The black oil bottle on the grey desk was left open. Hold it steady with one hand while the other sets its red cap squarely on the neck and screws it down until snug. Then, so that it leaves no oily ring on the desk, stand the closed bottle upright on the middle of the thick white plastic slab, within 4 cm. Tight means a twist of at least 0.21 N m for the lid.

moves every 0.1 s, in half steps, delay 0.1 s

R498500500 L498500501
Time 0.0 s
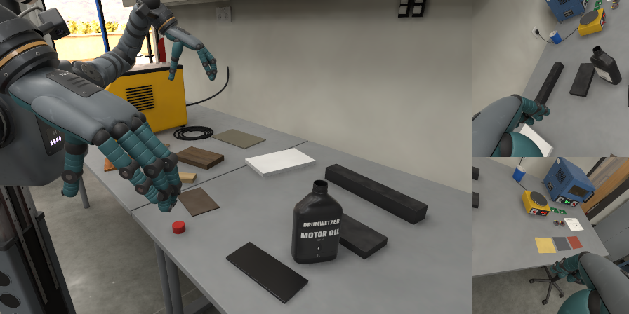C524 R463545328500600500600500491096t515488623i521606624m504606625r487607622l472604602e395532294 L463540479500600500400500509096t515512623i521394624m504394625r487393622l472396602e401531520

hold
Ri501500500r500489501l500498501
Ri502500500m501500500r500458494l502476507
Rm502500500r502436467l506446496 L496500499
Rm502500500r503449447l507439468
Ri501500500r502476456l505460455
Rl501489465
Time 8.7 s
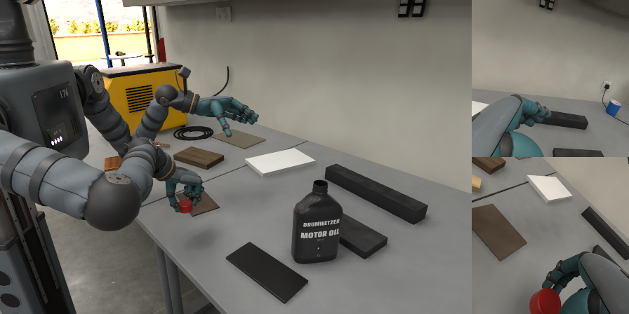C524 R460616431500600500570500571033t515523624i524571625m506571625r490542556l478542551e450562348 L498571461567557453434518427096t515510624i521398625m504396625r488396622l472398603e407597485

R548436432500508502500 L499500496
R550436432500508502500 L500508485498496500500
R550436432500508500500 L501518471495494497500
R548436432500508500500 L504534452489492493500
R549436430500508500500 L508546434487488493500
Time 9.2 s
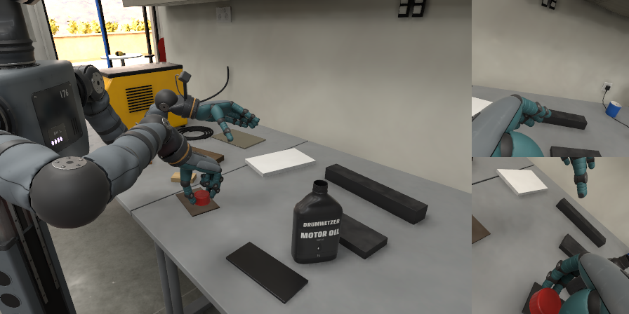C524 R474598413500600500575500566033t515523624i524571625m506571625r490542556l478542551e447547331 L499574457570555454437517424096t515510624i521398625m504396625r488396622l472398603e407599482

R551436430500508500500 L509552424486486490500e472528415
R550436432500508500500 L510554420484486490500e474516438
R548436432498508500500 L510554420484486490500e487508460
R548438434498508500500 L509554422484484490500e502504469
R547438438500508500500 L509556422484484490500e514502470
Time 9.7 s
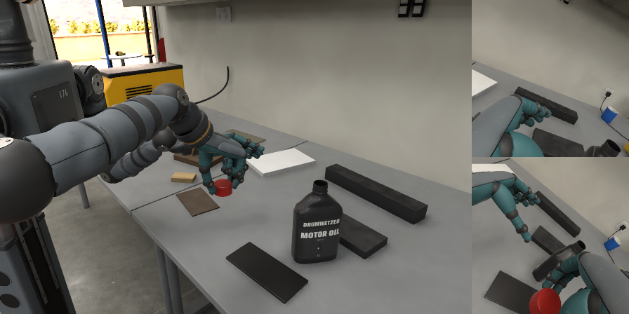C524 R489580394500600500580500560033t515523624i524571625m506571625r490542556l478542551e440537319 L503588435580542457449510415096t515510624i521398625m504396625r488396622l472398603e400605463

R543444443500506500500 L513554425484486490500e528500472
R532460456500504500500 L518556428484488492500e541496475
R517474473498504500500t500513498r500501500 L524556436485488492500e552494474
R507488489 L535556453489490493500e549492469
L540550471491494494500
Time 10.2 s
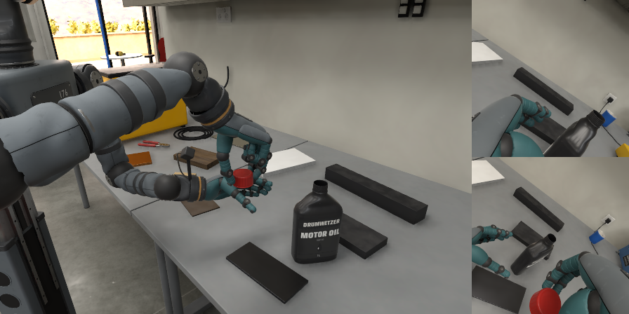C524 R498569381500600500583500556033t515523624i523570625m506571625r490542556l478542551e437532316 L509604415588529463461503408096t515510624i521398625m504396625r488396622l472398603e408605456

L536538488494496499500
R495500503500500498500 L525524498
hold
R498498501 L501502502500500500500
hold
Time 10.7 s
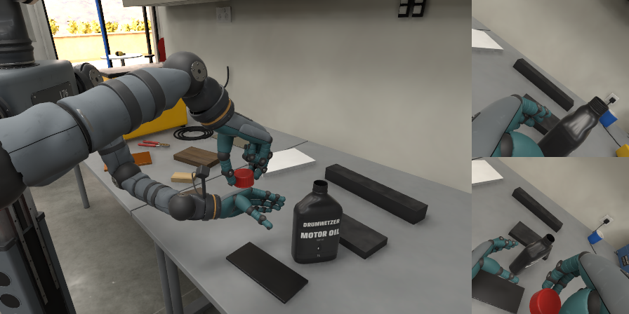C524 R498569381500600500583500556033t515523625i523570625m506571625r490543556l478542551e437532316 L517611413590526465463500407096t515510624i521398625m504396625r488396622l472398603e415603450

hold
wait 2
R497500505 L495498503
hold
L497498503
hold
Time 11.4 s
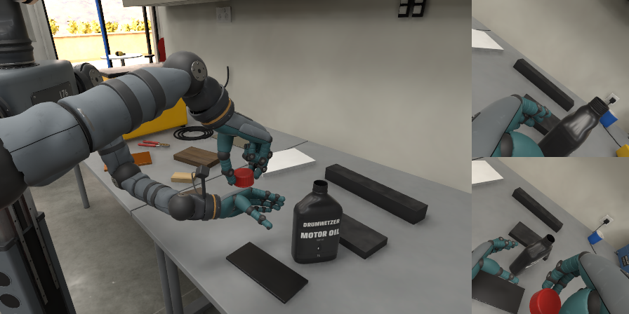C524 R498569382500600500583500556033t515523625i523570625m506571625r490543556l478542551e437532316 L516611413590526465463500407096t515510624i521398625m504396625r488396622l472398603e415603450

hold
L500500502
L512502503
L526506504
L548510508
L564516508t500496501i500501500m500503500r500503500
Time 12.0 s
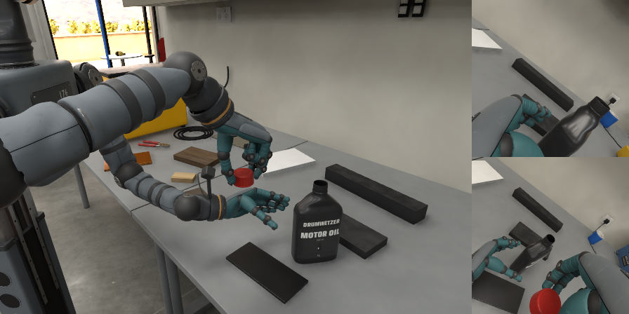C524 R498569382500600500583500556033t515523625i523570625m506571625r490543556l478542551e437532316 L521612413590526465463500407096t515510624i521398625m504396625r488396622l472398603e417603449

L568516509t500494501i500503500m500505500r500505500l500504502
L562516509i500502500m500505500r500505500l500506503
L549512508t500497500i500499499m500505500r500505500e554468489
L535508507t500496500i500499498m500507500r500506500l501504502
L525504508500498500500t500493500i500503498m500511500r500511500l501507503e523482481
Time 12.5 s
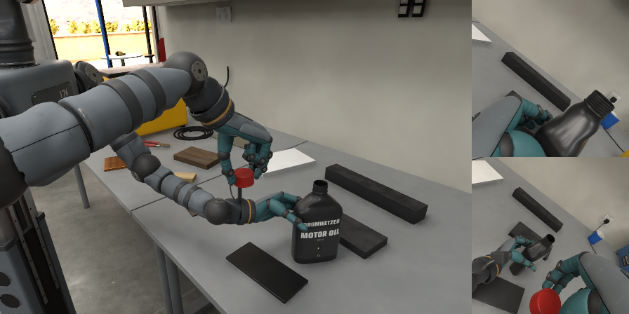C524 R498569382500600500583500556033t515523625i523570625m506571625r490543556l478542551e437532316 L538616415590526465463500407085t515504625i521405627m504403625r488403622l472403606e431596446

L514502503t500505499i500494498m500512500r500512500l501512503e507490473
L504502501i500491499m500512500r500512500l500516502e501494480
Li500491499m500512500r500512500l500513500
Lt500485502i500510501m500499500r500498500l500495500
Lt501468502i500519502m500499500
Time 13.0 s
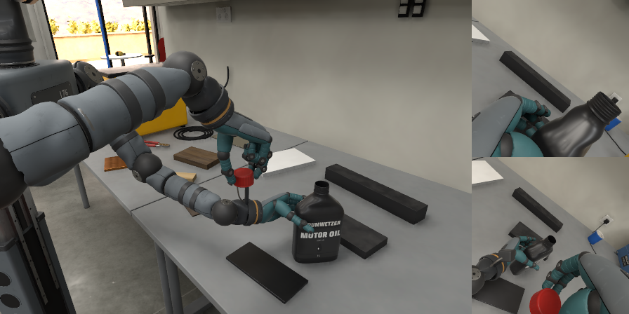C524 R498569382500600500583500556033t515523625i523570625m506571625r490543556l478542551e437532316 L541617416590526465464500407086t515508624i521397625m504418626r488420622l473421609e433594442

Lt501459499i500523501m500501499
L498498501500504500500t501474498m500508498
L499496504500508500500t501483497i500514499m500516497r500501500l500502500
L500498506500516500500t501484497i499515499m500517497r500503500l500503500
L500498508500522500500t501483496i499515499m500517497l500503500e500504539
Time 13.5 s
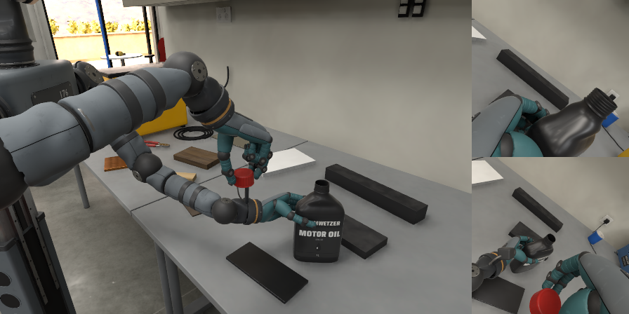C524 R498569382500600500583500556033t515523625i523570625m506571625r490543556l478542551e437532316 L541617416588526461460500408056t515485626i521413626m504415625r488414622l473413610e432594443

L500498508500524500500t502479495i500516498m500517496r500505500l500504500e501504544
Rt501514496 L500498508500524500500t502476495i500516498m501518497r500506500l500505500e502502540
L500498506500524500500t502473494i500518497m501519496r500507500l500507500
L500498506498524500500t502471494m501519497r500507500l500506500
L500498506498524500500t502470493r500504499
